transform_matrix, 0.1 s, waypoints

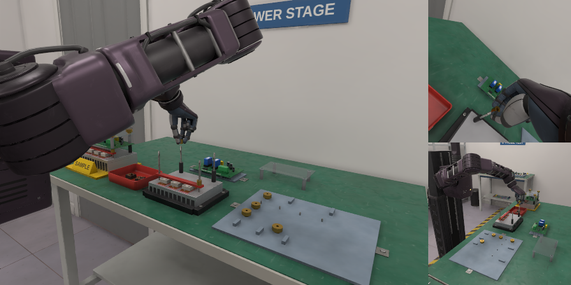R 518 38 141, 0 0 -100, 100 2 0, 5, tips 13 30 105, 20 48 106, 5 47 105, -9 35 50, -18 35 45. Base. Camera -59 -476 324, 80 55 -24, 57 -82 2
matrix: -0.024 1.000 -0.001 0.518 1.000 0.024 0.003 0.038 0.003 -0.001 -1.000 0.141; gripper: 0.005; thumb: 0.013 0.030 0.105; index: 0.020 0.048 0.106; middle: 0.005 0.047 0.105; ring: -0.009 0.035 0.050; little: -0.018 0.035 0.045
base: 0.000 0.000 0.000

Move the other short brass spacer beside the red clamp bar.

matrix: -0.027 1.000 0.002 0.518 1.000 0.027 0.008 0.037 0.008 0.002 -1.000 0.159; gripper: 0.000; thumb: 0.013 0.035 0.103; index: 0.019 0.044 0.104; middle: 0.005 0.045 0.104; ring: -0.009 0.035 0.049; little: -0.018 0.034 0.046
base: 0.000 0.001 0.000
